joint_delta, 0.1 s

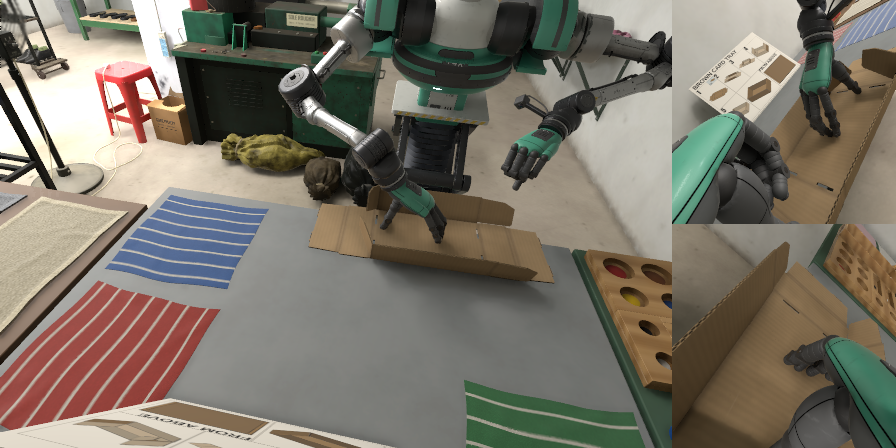R joints 60 35 -59 88 -92 70 127, 499 -54 817, 1 1 -100, -4 100 1, 96, tips 15 -12 123, 21 104 125, 4 106 125, -12 107 121, -28 103 103. L joints 55 87 -69 144 30 -28 49, 407 136 913, 31 -23 -92, -73 57 -38, 8, tips 4 -5 123, 19 -29 93, 5 -26 88, -8 -23 89, -16 -27 81. Torso joints 229. Base. Camera 1157 -123 1357, -75 -12 -65, -19 98 5

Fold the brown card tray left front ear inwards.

R503494492493490504506500t500500500i500501499m499503501r500500500l500501499 L497503496495509522480499t500501500i500500495m500499495r500500495l500500496 B500500500
